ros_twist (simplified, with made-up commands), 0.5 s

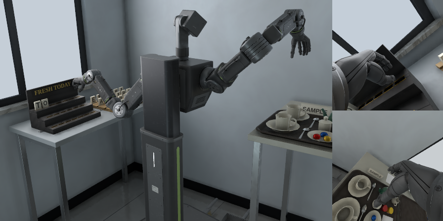R 359 -438 420, 0 0 -100, 100 0 0, 81, tips 13 -10 103, 18 89 104, 3 90 105, -11 90 102, -24 88 86. L -99 761 144, -8 46 -89, 15 -87 -46, 20, tips 12 -23 105, 20 -56 106, 6 -56 105, -8 -33 55, -18 -33 50. Base. Camera -1222 -1163 713, 67 67 -32, 70 -71 -3

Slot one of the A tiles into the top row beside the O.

right_twist: {linear: {x: 0.001, y: 0.000, z: 0.000}, angular: {x: 0.00, y: 0.00, z: 0.00}}
right_gripper: {position: 0.081}
right_thumb: {thumb_x: 0.000, thumb_y: 0.000, thumb_z: 0.000}
right_index: {index_x: 0.000, index_y: 0.000, index_z: 0.000}
right_middle: {middle_x: 0.000, middle_y: 0.000, middle_z: 0.000}
right_ring: {ring_x: 0.000, ring_y: 0.000, ring_z: 0.000}
right_little: {little_x: 0.000, little_y: 0.000, little_z: 0.000}
left_twist: {linear: {x: 0.200, y: -0.017, z: -0.110}, angular: {x: 0.02, y: 0.00, z: -0.02}}
left_gripper: {position: 0.020}
left_thumb: {thumb_x: 0.000, thumb_y: 0.000, thumb_z: 0.000}
left_index: {index_x: 0.000, index_y: 0.000, index_z: 0.000}
left_middle: {middle_x: 0.000, middle_y: 0.000, middle_z: 0.000}
left_ring: {ring_x: 0.000, ring_y: 0.000, ring_z: 0.000}
left_little: {little_x: 0.000, little_y: 0.000, little_z: 0.000}
cmd_vel: {linear: {x: 0.000, y: 0.000}, angular: {z: 0.000}}
